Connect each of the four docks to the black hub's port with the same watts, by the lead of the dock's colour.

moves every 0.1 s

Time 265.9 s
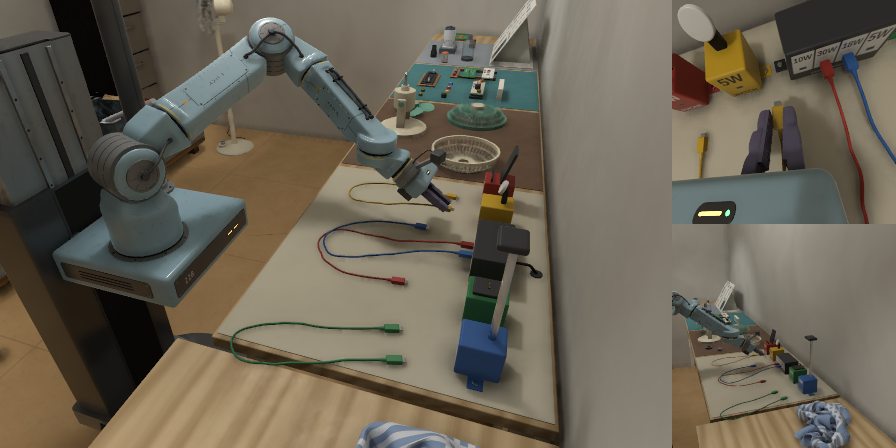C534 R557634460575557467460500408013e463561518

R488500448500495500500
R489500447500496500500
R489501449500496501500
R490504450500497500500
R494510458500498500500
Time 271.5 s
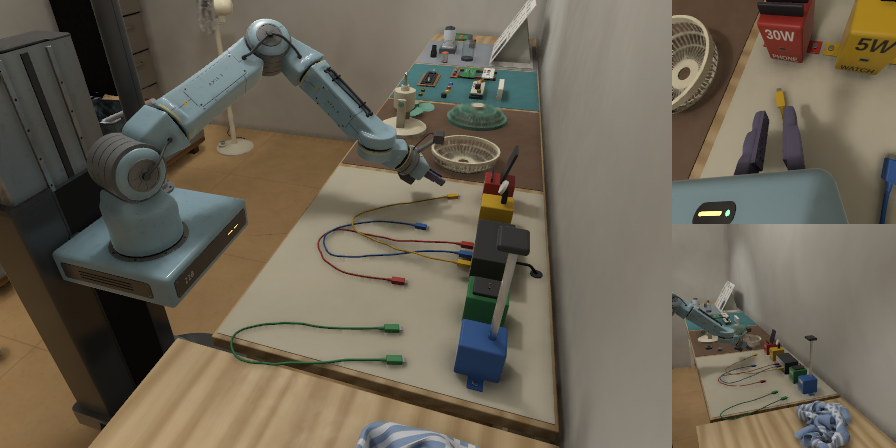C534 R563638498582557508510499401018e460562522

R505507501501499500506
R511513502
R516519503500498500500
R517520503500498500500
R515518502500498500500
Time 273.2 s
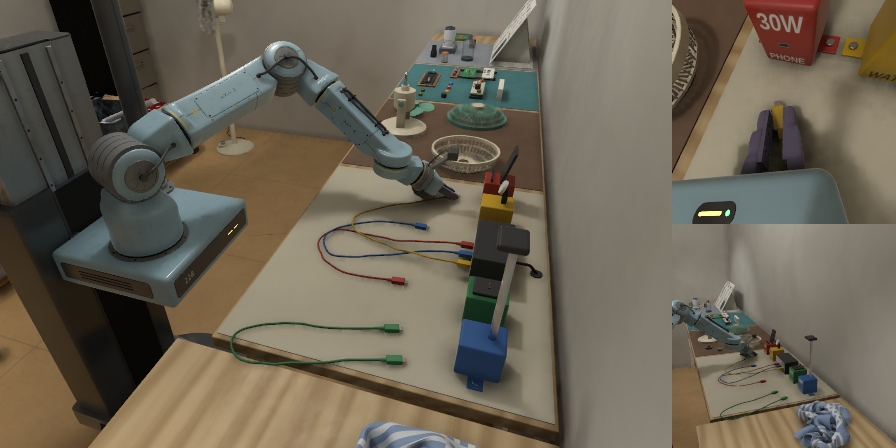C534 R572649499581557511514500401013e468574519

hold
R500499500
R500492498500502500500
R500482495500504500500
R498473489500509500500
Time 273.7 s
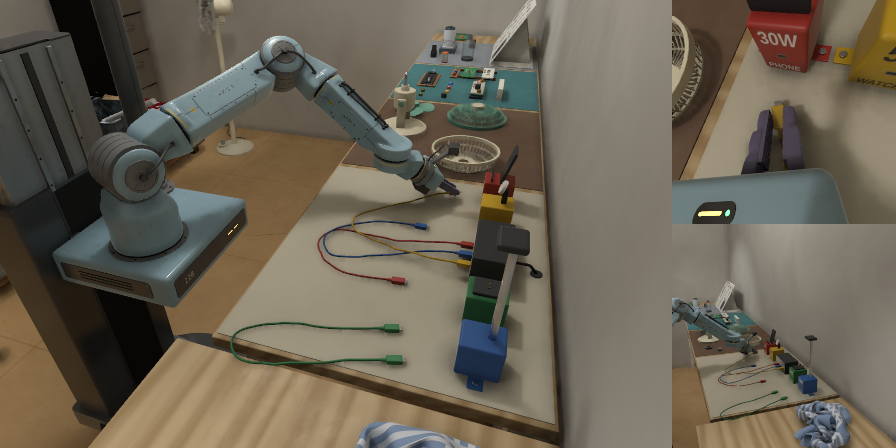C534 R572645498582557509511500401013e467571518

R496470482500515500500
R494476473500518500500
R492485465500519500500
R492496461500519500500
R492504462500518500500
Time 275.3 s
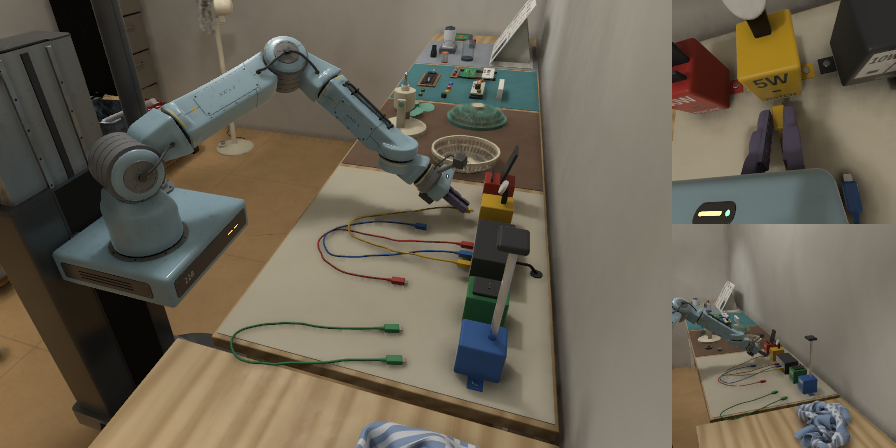C534 R573642473578557473467500406013e469570516

R505500498500498500500
R507500497
R507500497500499500500
R507500498
R507500498
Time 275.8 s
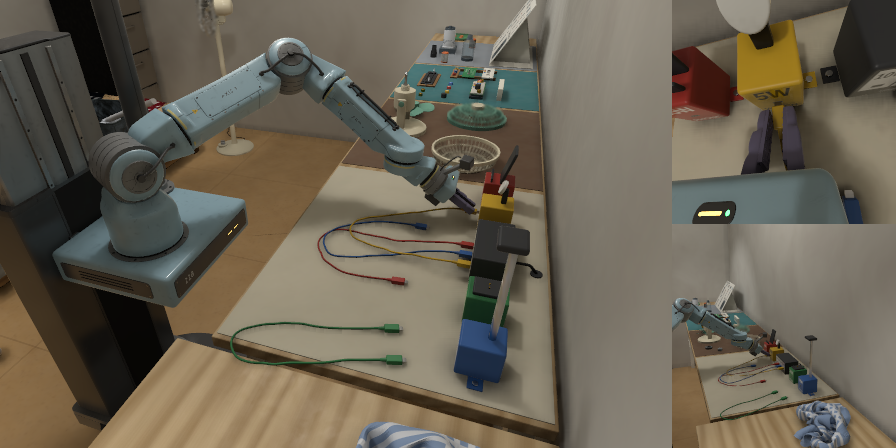C534 R576643472578557474469500405013e472571513

R507500498
R508500497
R509500497
R508499497
R509499497
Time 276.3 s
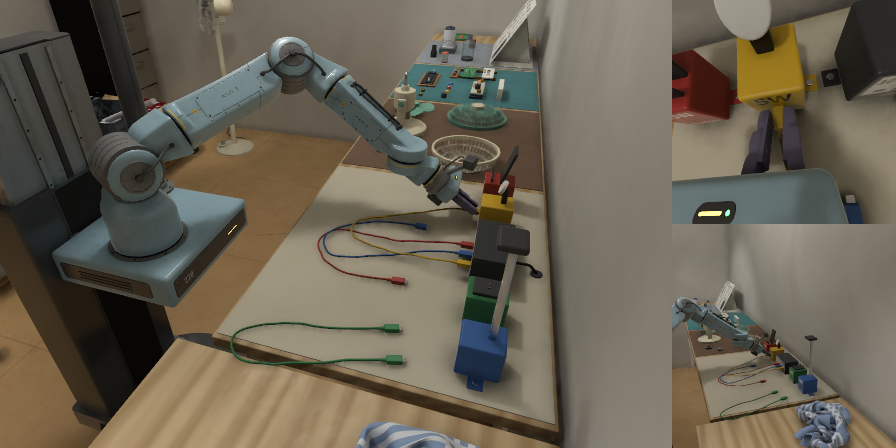C534 R577643472577558474469500405013e473570510

R508499497
R504499499
R500499500
R499499500
hold
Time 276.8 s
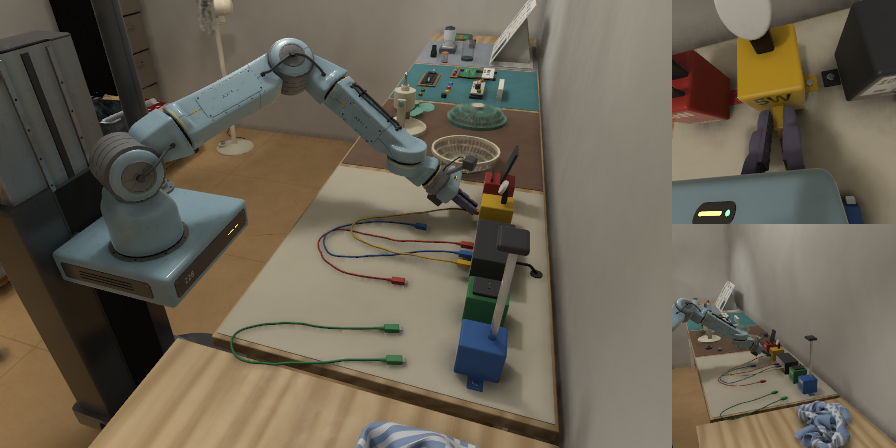C534 R577643472578557475469500405013e473570511

hold
R499499500500500500511
hold
hold
hold
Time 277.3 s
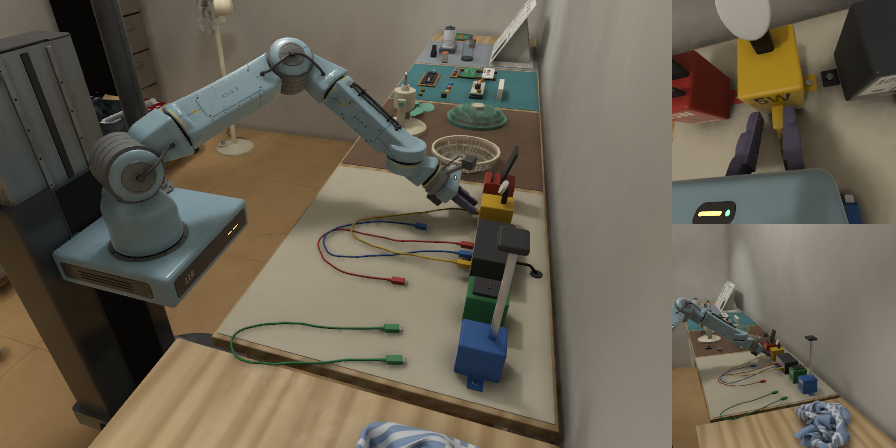C534 R577642472578557474469500405024e473570511

R498497501
R493491502
R484486498
R474485489
R467489478500499500500
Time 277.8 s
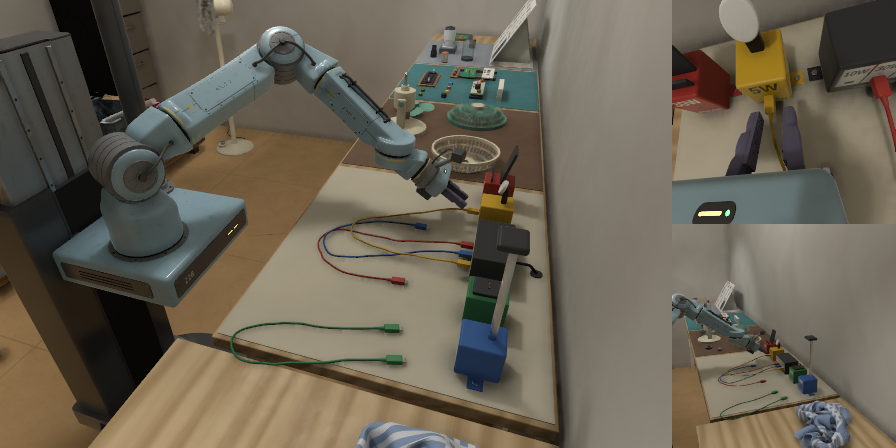C534 R568636469578557475469500405024e468565514

R465496470500499501500
R465501466500499501500
R465502464501499501500
R465502465501499501500
R465502465500499501500
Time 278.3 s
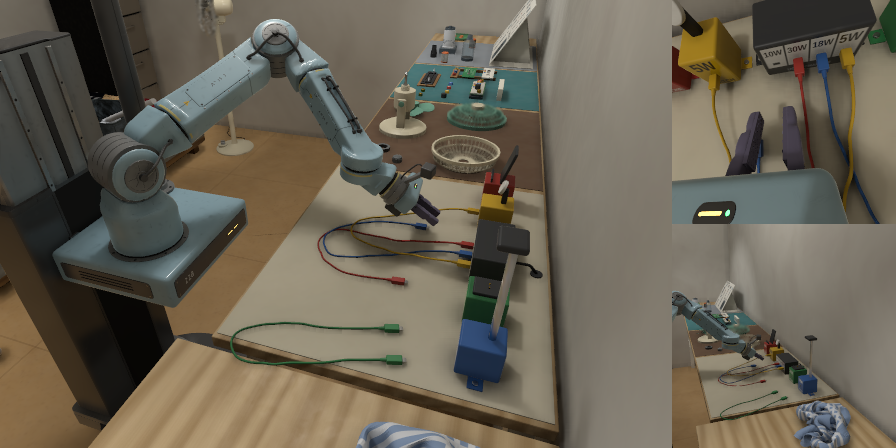C534 R549636450578558477472500404024e466561515

R464503465500499501500
R465502465500499501500
R465502464500499501500
R465502464
R467502467501499500500
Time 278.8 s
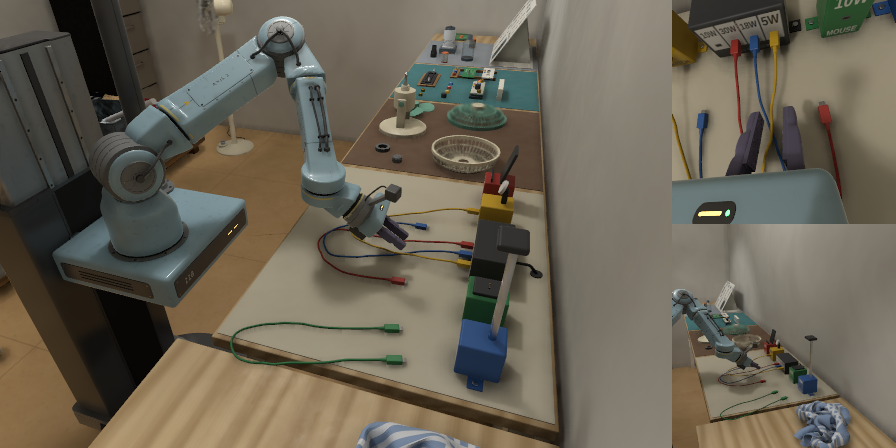C534 R530637431578559479474500404024e471559507

R470502470501498500500
R475502475
R482501483
R489501489500500501500
R494501493
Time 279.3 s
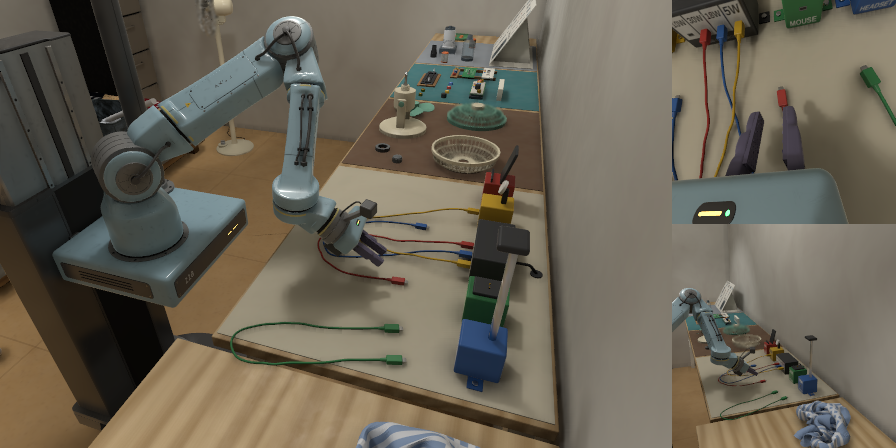C534 R519638421578559480475500403024e476557495

R497500497
hold
hold
hold
R505506498
R511513497
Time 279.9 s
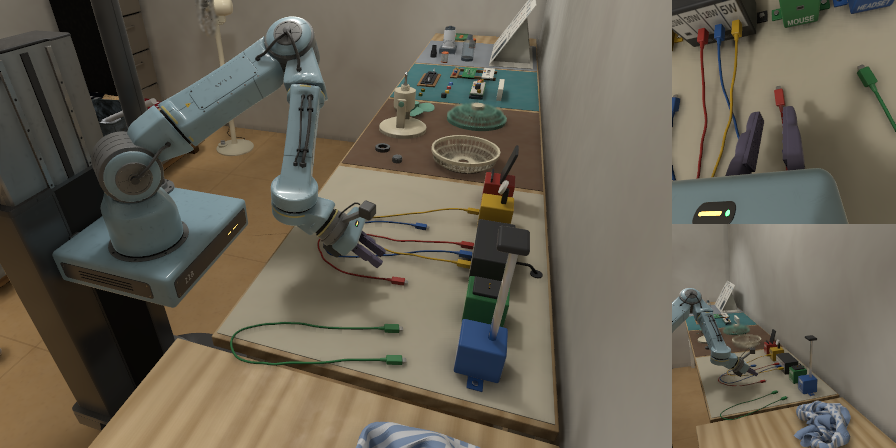C534 R519639420578559480475500403024e477557494

R516519496500499500500
R517520496
R515518496
R510512498
R506507499
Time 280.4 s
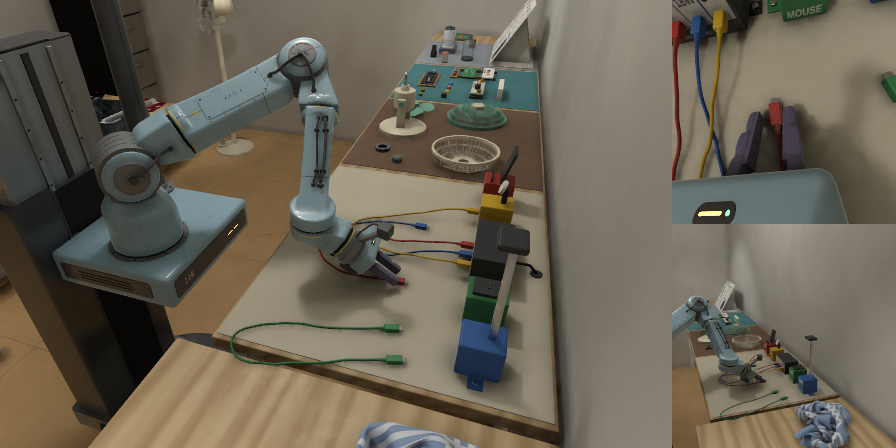C534 R527647418578560481476500403024e483567492

R503504499
R501501499
hold
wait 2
R500500500500500500476
hold
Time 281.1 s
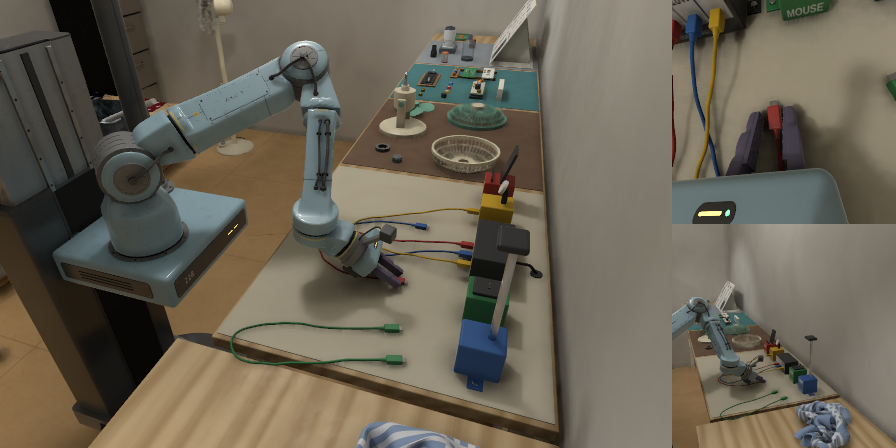C534 R528649418578560481476500403021e483568492

hold
hold
hold
hold
R501499501
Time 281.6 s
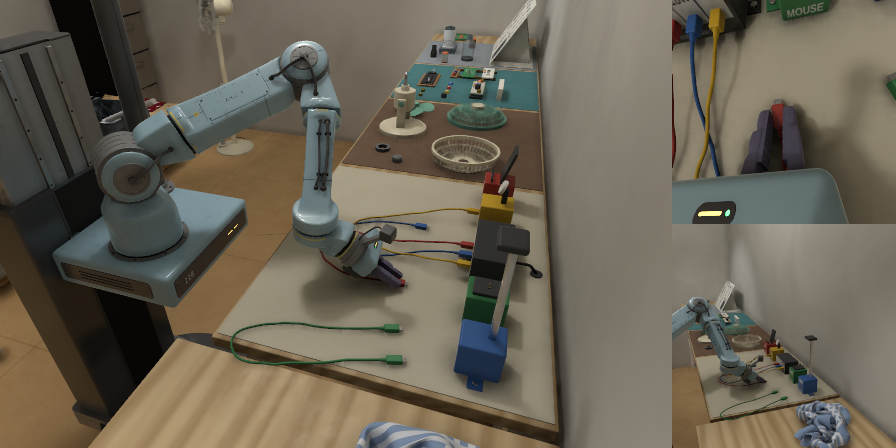C534 R528649418578560481476500403013e483568492

R503492505
R507484512
R512475521
R518470530499501500500
R522475538499502500500
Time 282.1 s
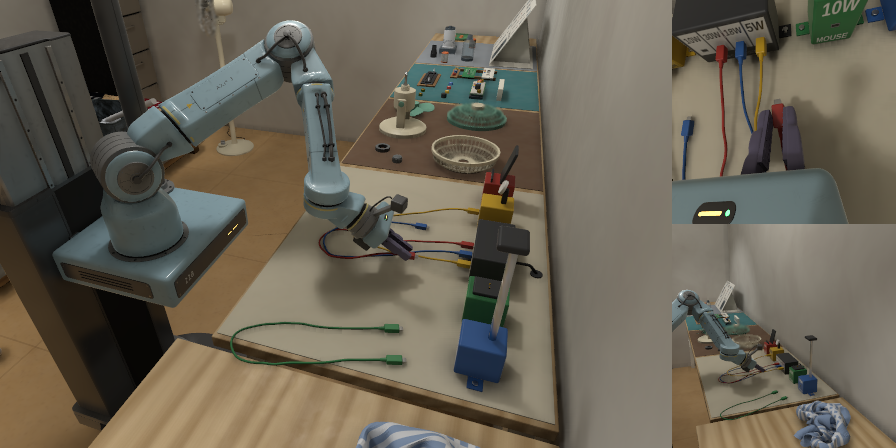C534 R534638429578559480475500403013e475559500

R524485543500502500500
R526493546500502500500
R527498547500502500500
R527500547500502500500
R526500546500502500500
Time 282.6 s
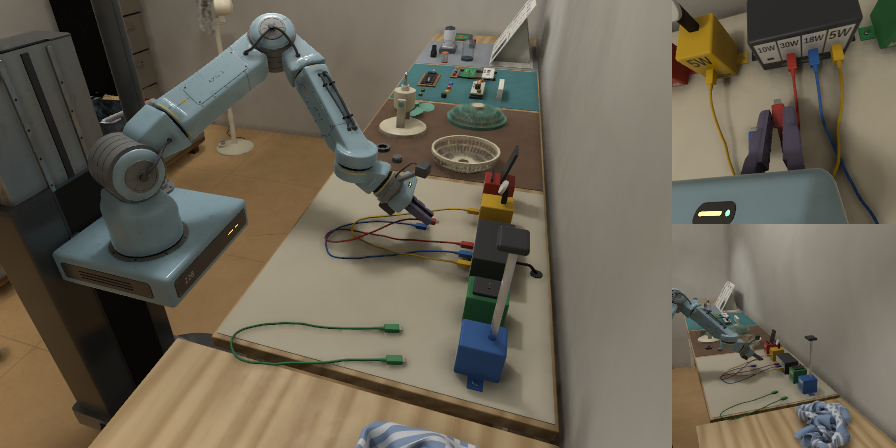C534 R549635454577560477472500404013e464558514

R527500548
R527500547500501500500
R527499548500502500500
R526499547500502500500
R527499547500502500500
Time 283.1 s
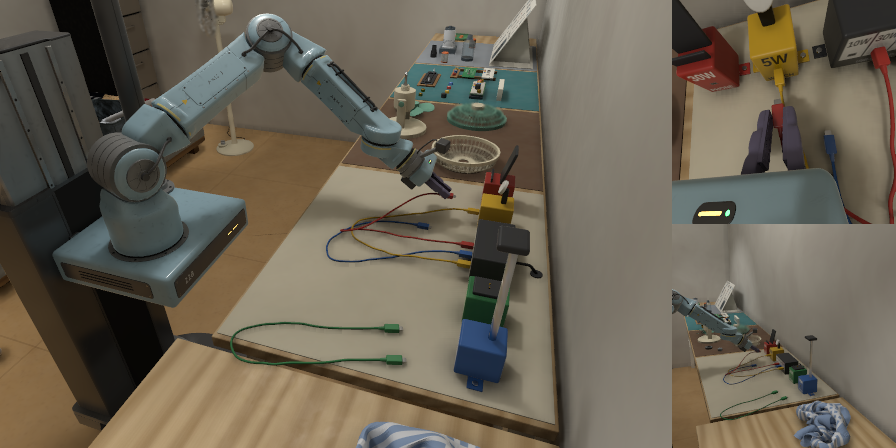C534 R563635479576560475468500405013e461559518

R528500547
R527501547
R525505542
R521513529500500499500
R517520514
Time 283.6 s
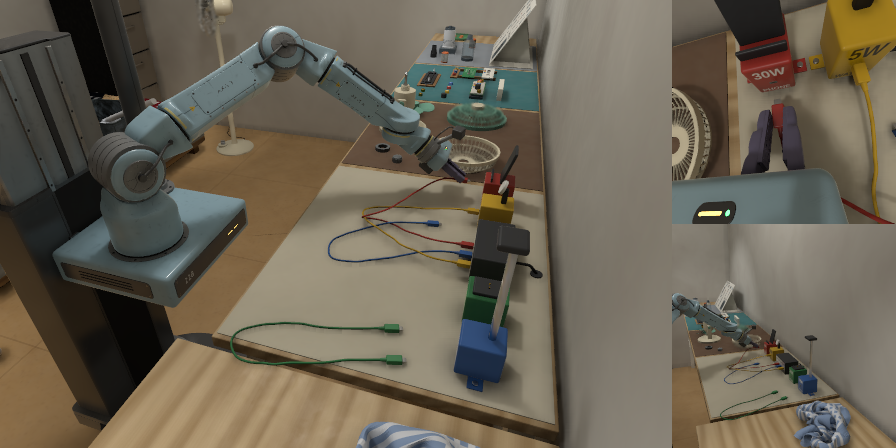C534 R576638500576560474467500405013e467564515

R514518503
R512510498500500500500
R508504497
R505501498
hold
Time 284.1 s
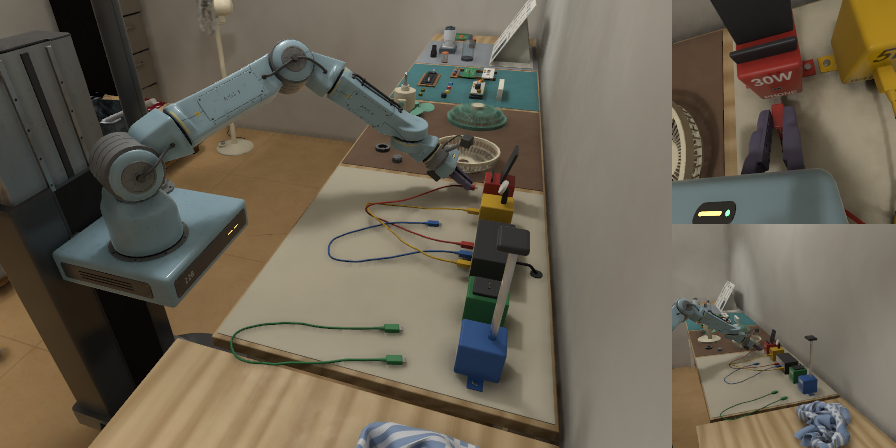C534 R581643500576560474467500406013e472571513

hold
hold
R503500498
R505500497
R506500497500499500500
R506500498
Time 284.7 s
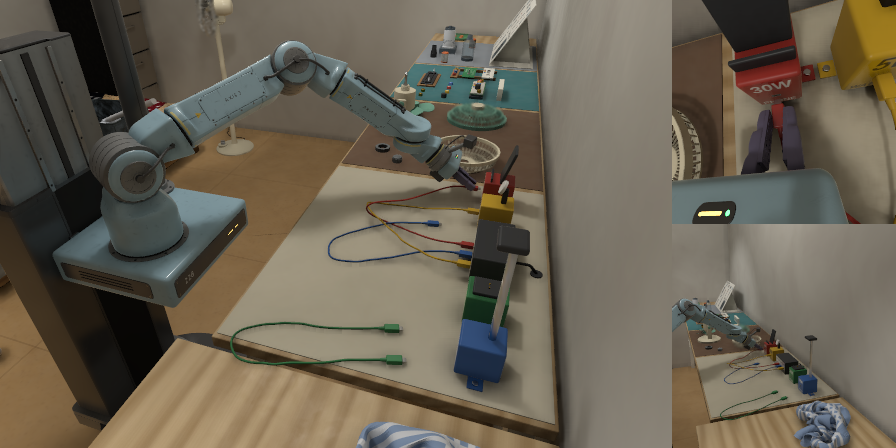C534 R583643499576559474468500405013e473571511

R507500497
R507500497
R507500498
R509500497
R510500496
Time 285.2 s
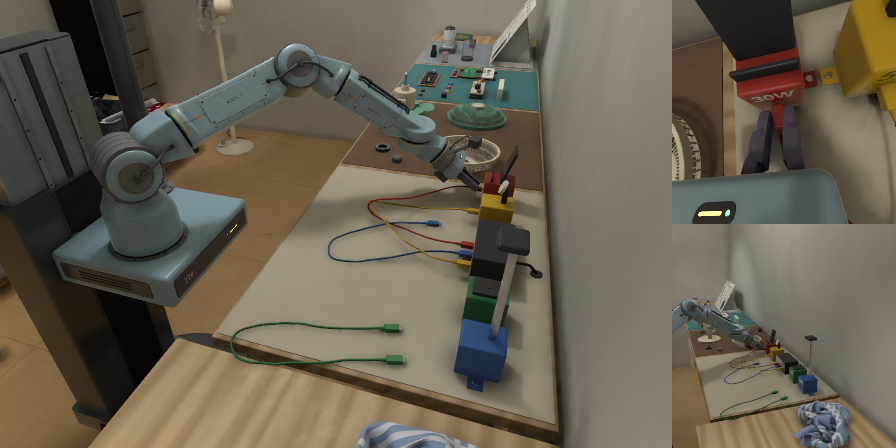C534 R586643498576560474468500405013e476572507

R509500497
R509500497
R508500497
R504500498
R501500500
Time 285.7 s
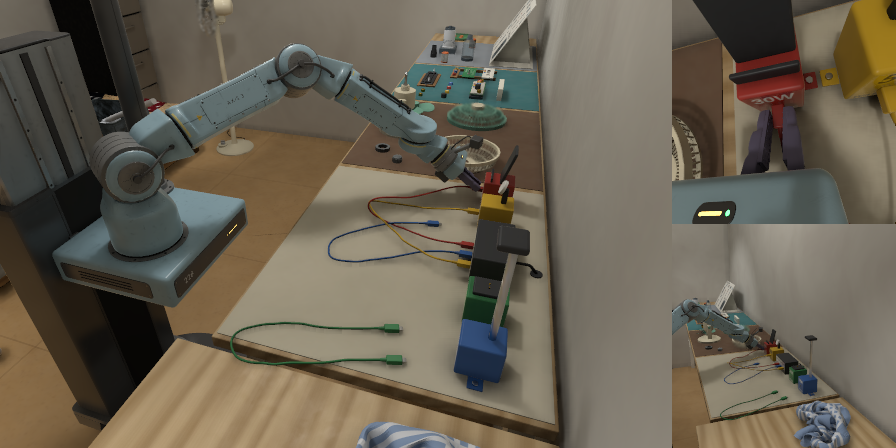C534 R586643498576560474468500405013e476572507

R500500500
hold
hold
R500500499500500500511
hold
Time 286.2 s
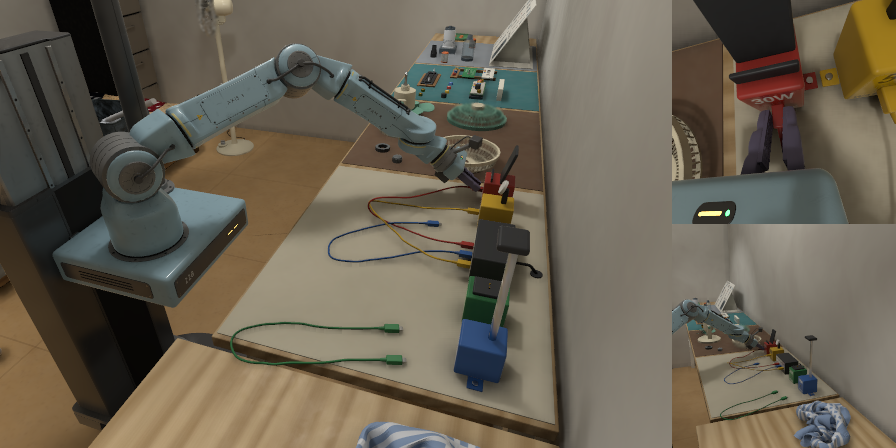C534 R586643498576560474468500405013e476572508

hold
hold
R497496501
R491488502
R483483495
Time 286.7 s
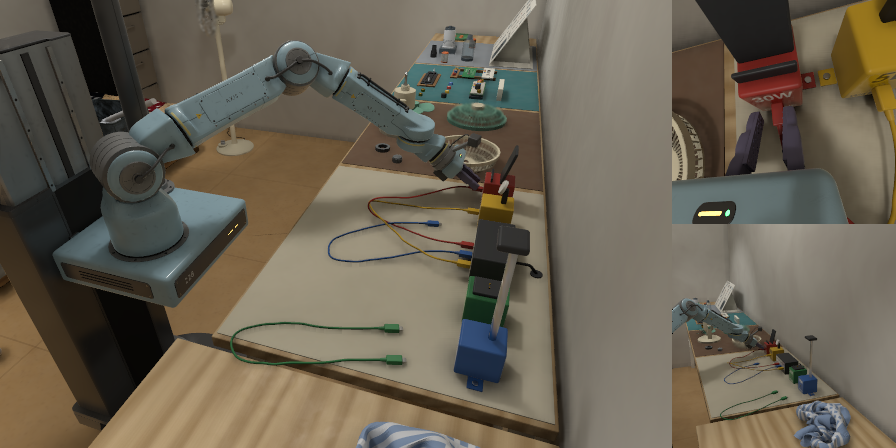C534 R584641498576560474468500405024e474569509

R475485481500499500500
R471490467500498500500
R471496459500497500500
R471501454500497500500
R472502455500498500500e494498505
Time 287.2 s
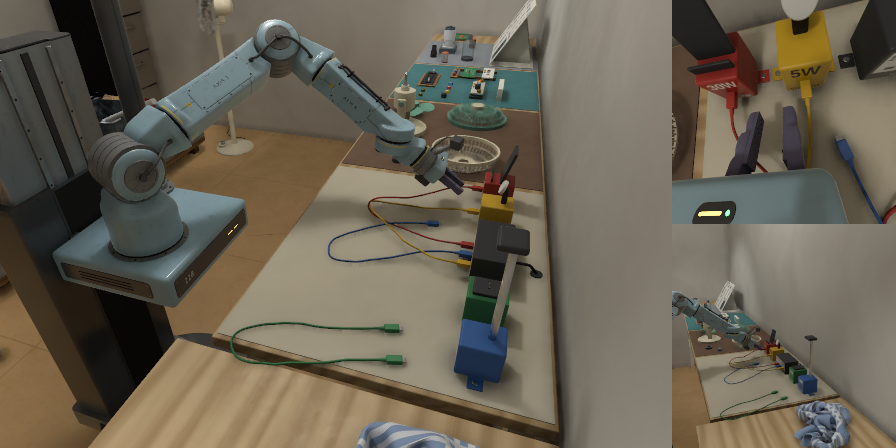C534 R569636480577559478472500404024e465562516

R473502456500497500500e499497499
R473501454500497500500e502498497
R473501454500497501500e505499494
R472502454500497501500e508498489
R472502454500497500500e511496484
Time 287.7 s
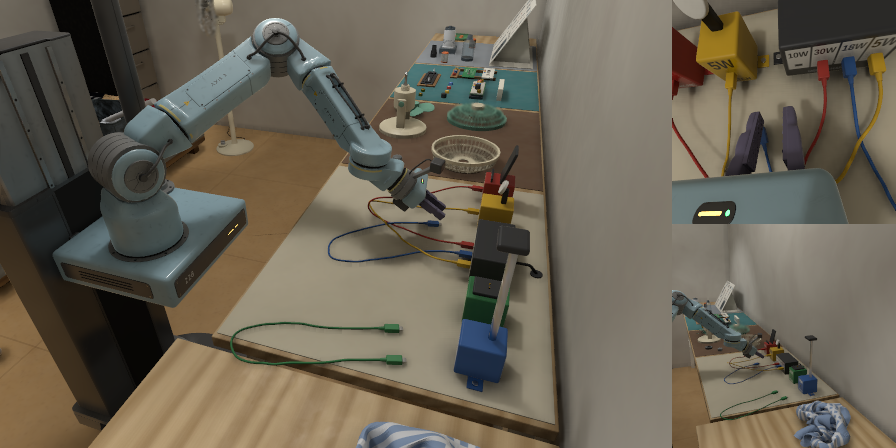C534 R554637455578560482478500402024e466561513

R473501456500497500500
R473501455500498500500
R473501455500497500500
R472501454500497500500
R472501454500497500500
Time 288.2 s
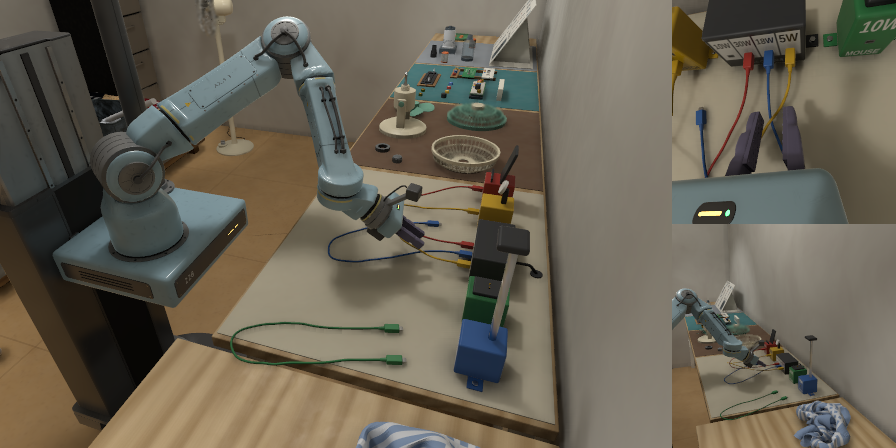C534 R539637431579559486483500401024e475557499

R472502455500497500500
R473501454500497500500
R473501455501497500500
R472501454500497500500e515500451
R473501456500497500500
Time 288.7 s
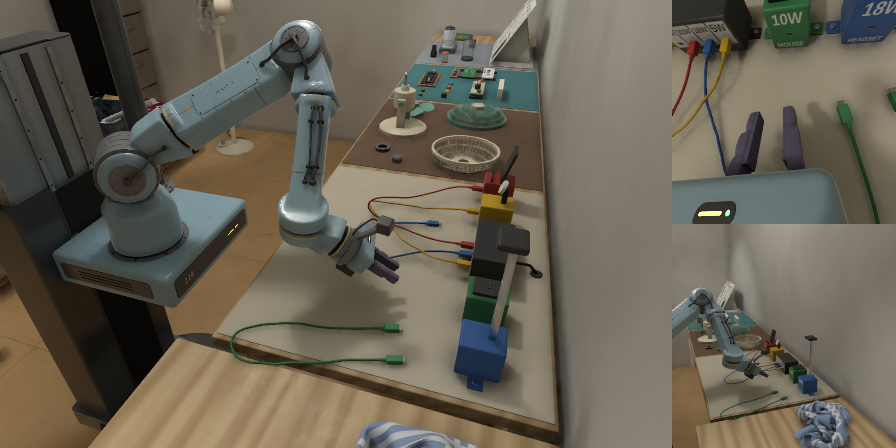C534 R525637409580559491488500401024e483556474

R474501457500497500500
R479501464500498500500
R484501473
R490500484500499500500
R494500490500499500500
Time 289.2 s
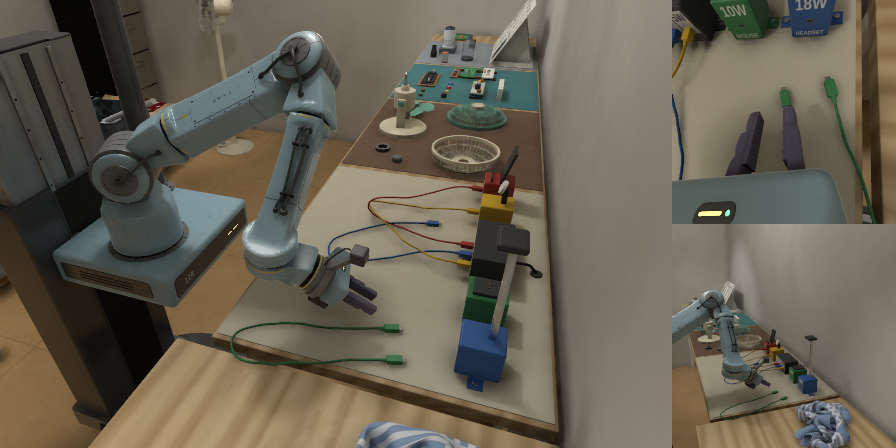C534 R513638389581559494492500400024e486556454

R497500495
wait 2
R500500500
hold
R503503499
R508509499500499500500
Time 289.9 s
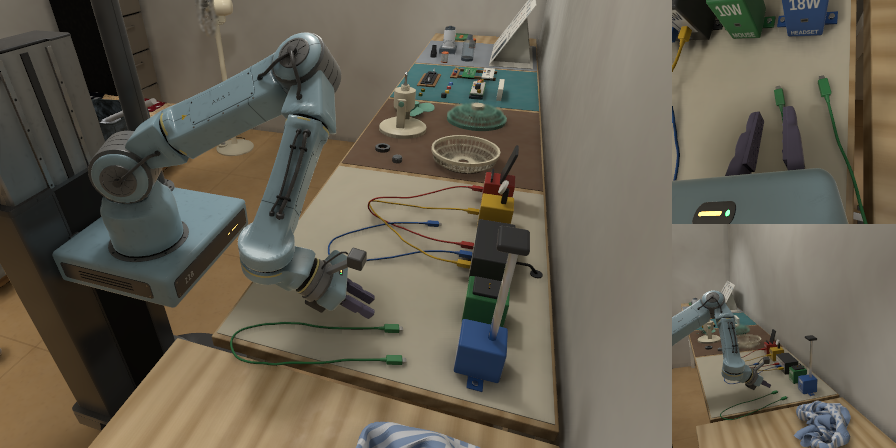C534 R513638388581559494493500400024e486556452

R514516499500498500500
R519520499500497500500
R518519499
R514515499
R508510499e505512502
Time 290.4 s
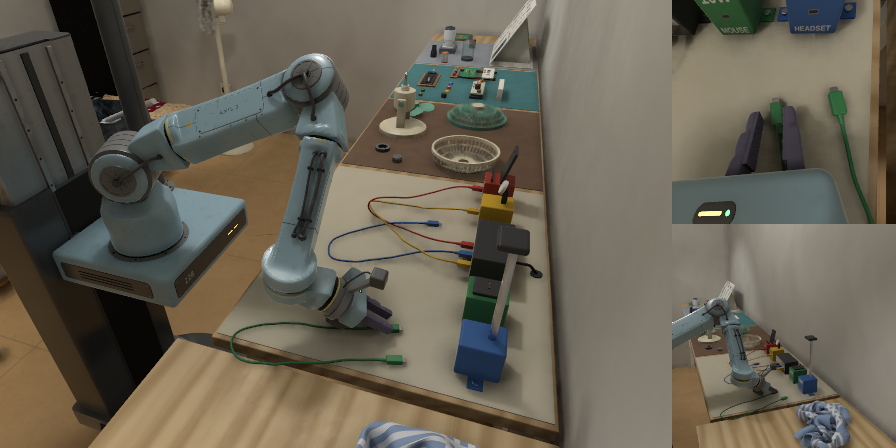C534 R521647387581559497496500400024e490564451

R504505500
R502503500
hold
hold
hold
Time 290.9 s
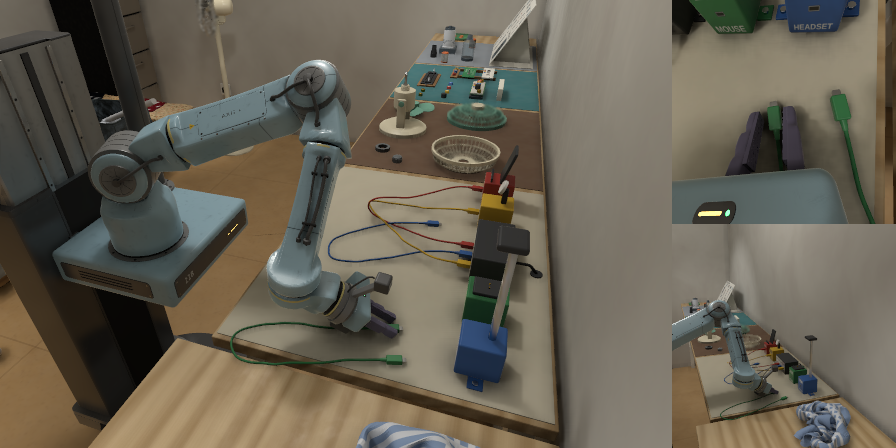C534 R522649387581559497496500400024e491567451

R500500500500500500476
hold
hold
hold
hold
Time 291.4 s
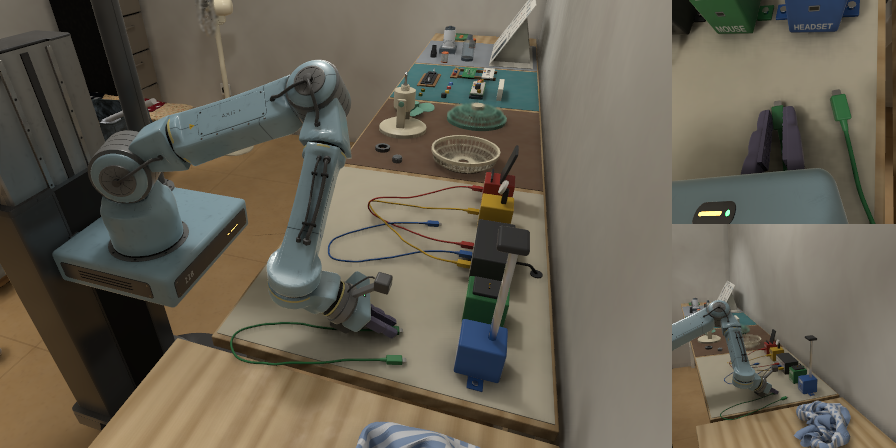C534 R522649387581559497496500400013e491567451

hold
R500498501
R502492504
R505485509
R510475516500502500500
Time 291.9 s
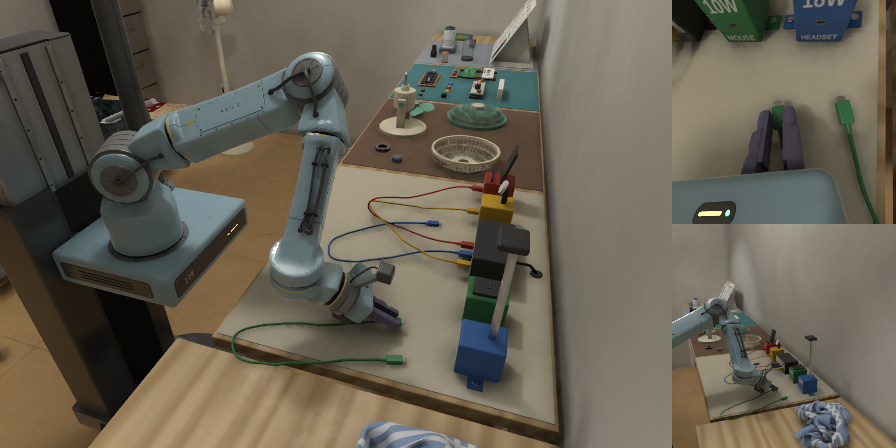C534 R524644390581559496496500400013e490564454

R514469523500504500500
R518474532500505500500
R522484538500506500500e487492552
R524492542500507500500e487500555
R525497544500507500500
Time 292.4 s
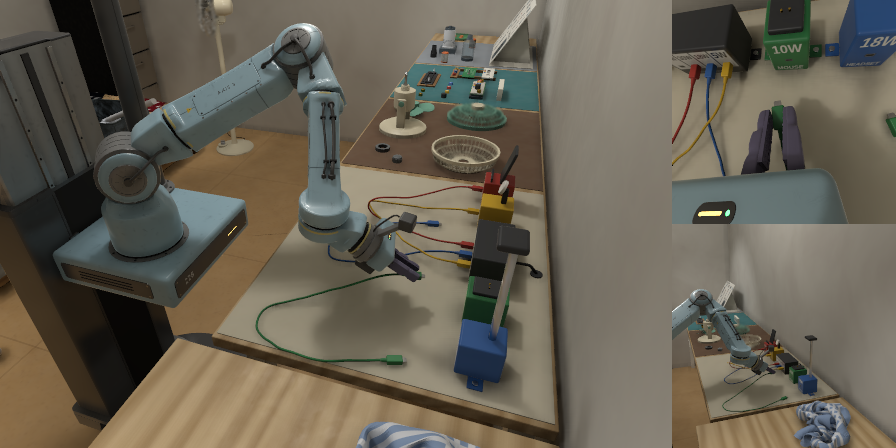C534 R535634409580559488485500401013e483557478

R525500544500507500500
R525501544500507500500
R524500543499507500500
R524500543499507500500
R524500543500507500500
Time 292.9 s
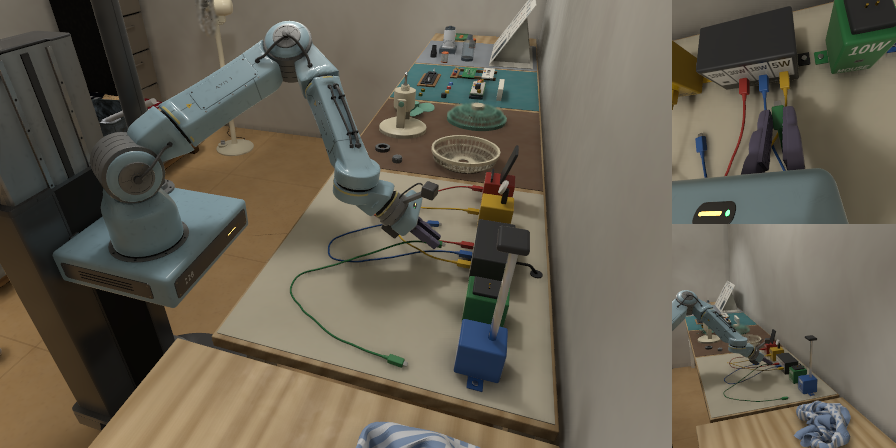C534 R548635433577559477472500404013e474560502

R524500543500506500500
R524503541500504500500
R523508536
R518515521
R513520508
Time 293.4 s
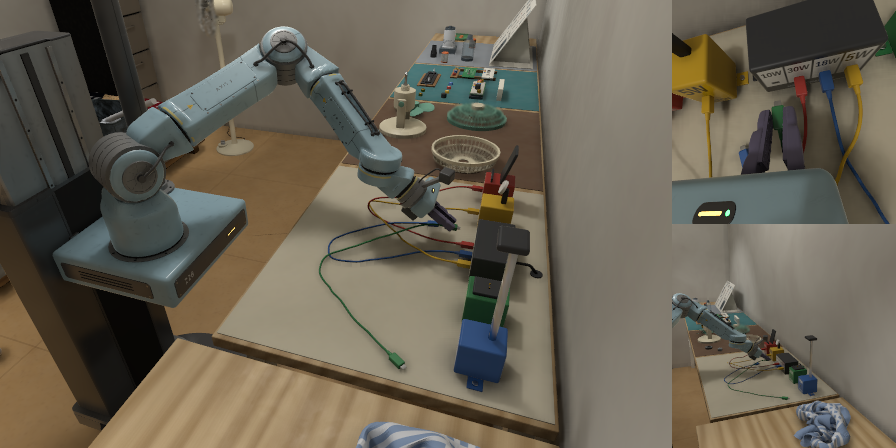C534 R559638450576559474467500405013e470564511

R511516498
R510507497
R507502497
R505500498
hold
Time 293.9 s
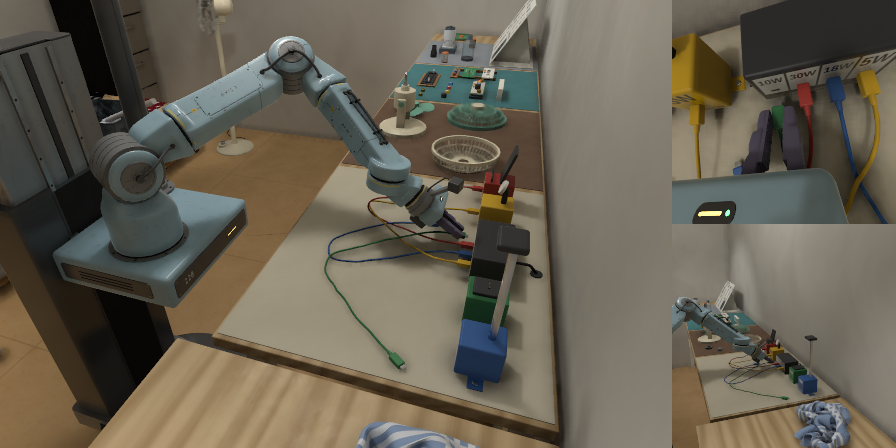C534 R564643448576559474467500405013e474569509

hold
hold
R503501499
R506501499
R508501498
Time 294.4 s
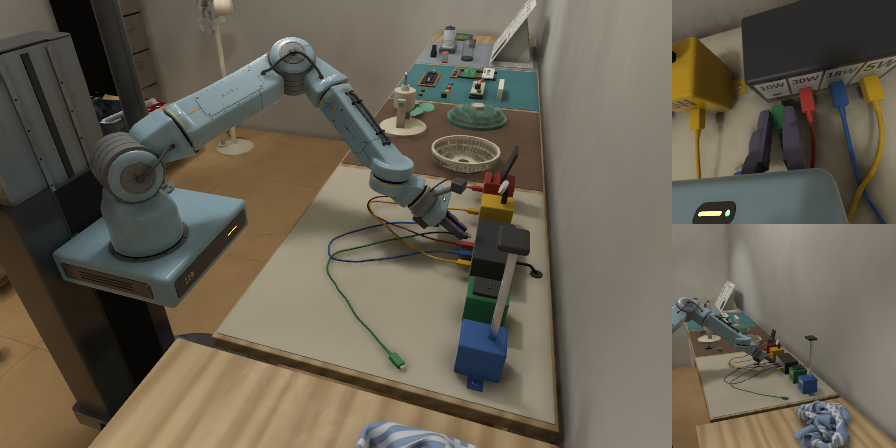C534 R566643448576559474467500405013e475569508

R507500497
R507500497
R506500498
R507499498
R509499497
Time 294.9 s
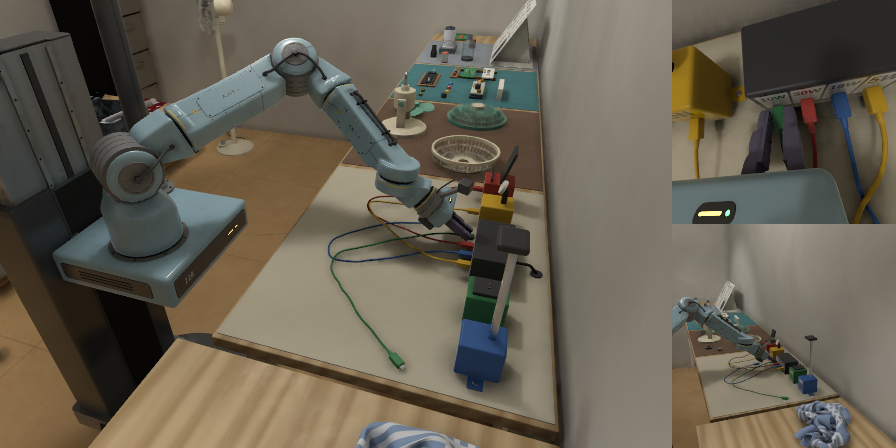C534 R568643447576560474468500405013e476569505

R509499497
R509499497
hold
R508499497
R504499499
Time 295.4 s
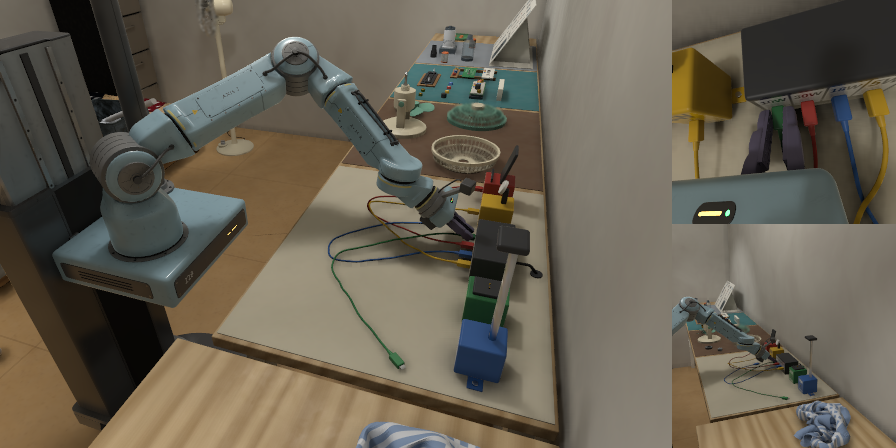C534 R569643447575561474468500405013e477568504

R500499500
hold
R499499500
hold
hold
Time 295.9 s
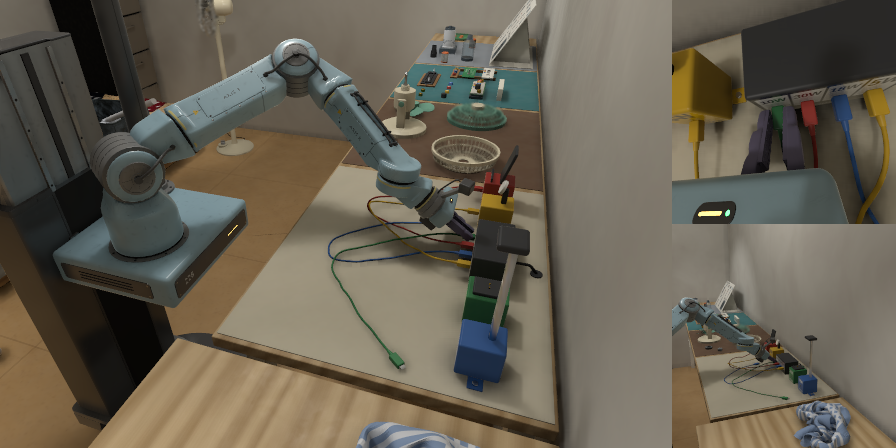C534 R569643447576560474468500405013e477569505

R499499500500500500511
hold
hold
hold
R497497501
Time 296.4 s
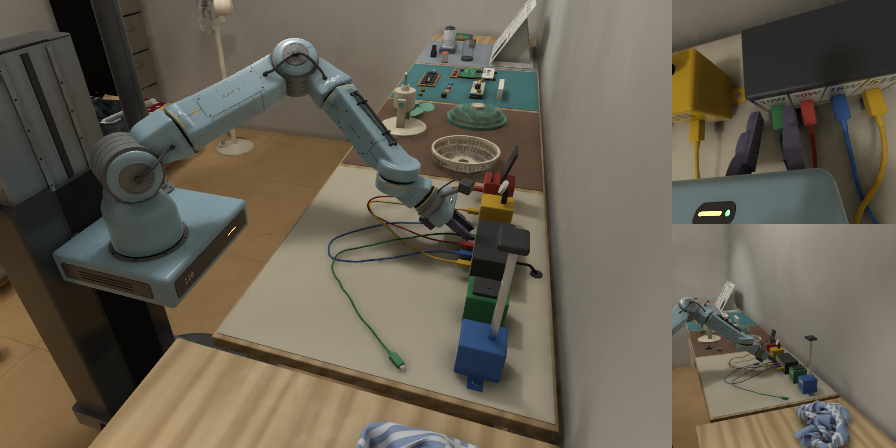C534 R568643447576560474468500405024e476569505

R492490502
R484485495500503500500
R475485482500507500500
R470490469500510500500
R468496459500512500500
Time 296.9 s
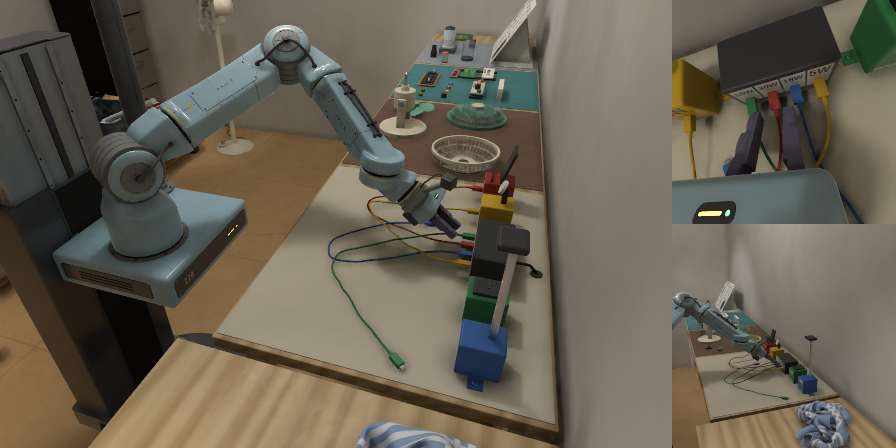C534 R558636440574559467459500409024e473563507

R468500455500513500500
R469502455500513500500
R468502455500513500500
R469502455499513500500
R468501455499514500500
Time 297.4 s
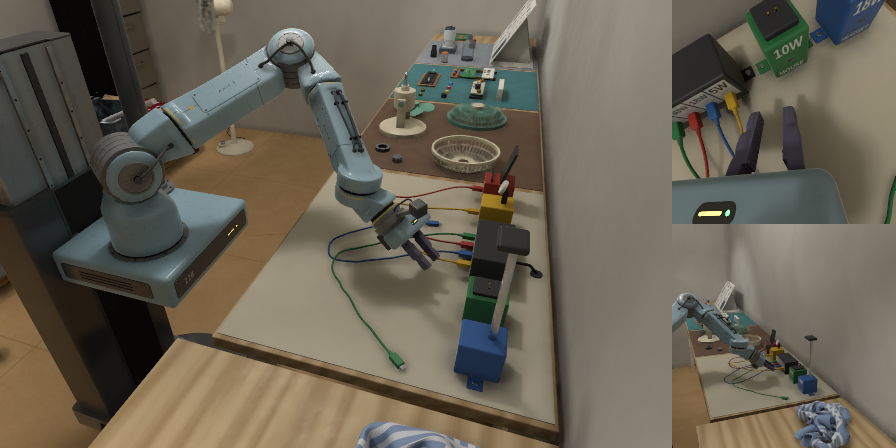C534 R541637416564559451439500421024e476564503

R468501455500514500500
R469502456500513500500
R469502456500513500500
R470501457500512500500
R471500460500512500500
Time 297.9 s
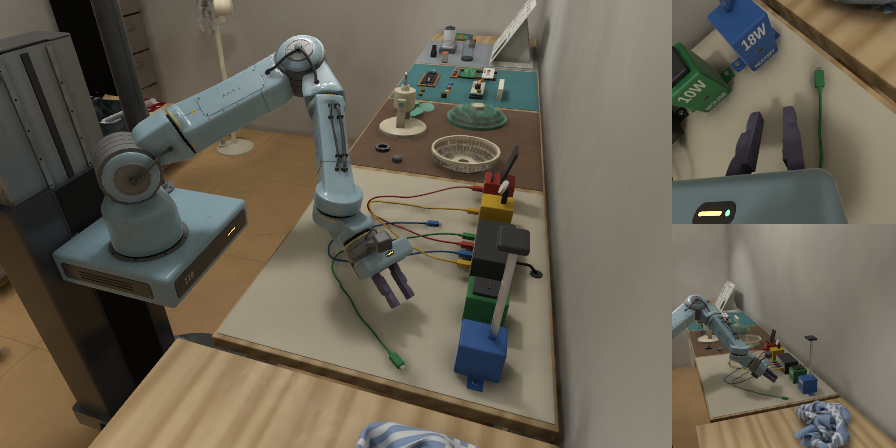C534 R524637392550559437421500438024e482565492

R476501468500510500500
R483501477500507500500
R489501485499504500500
R494500491499502500500
R497500496500501500500
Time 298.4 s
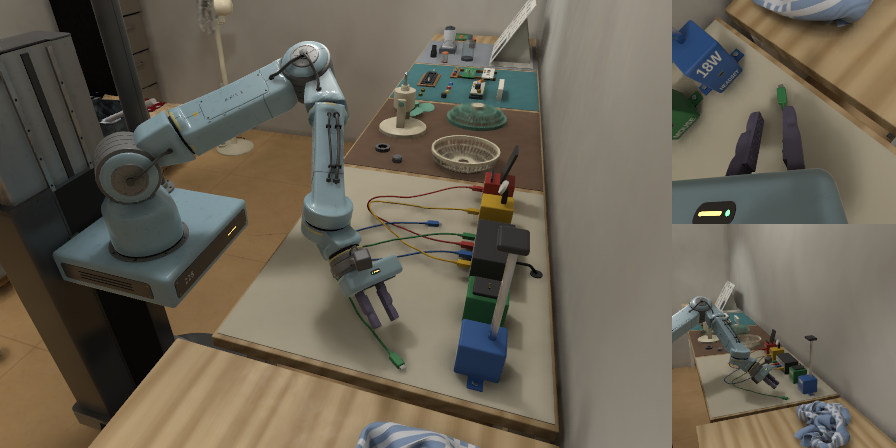C534 R515638380542558431415500448024e485566485

R499500498
hold
hold
hold
R503506495
R506513490500501500500
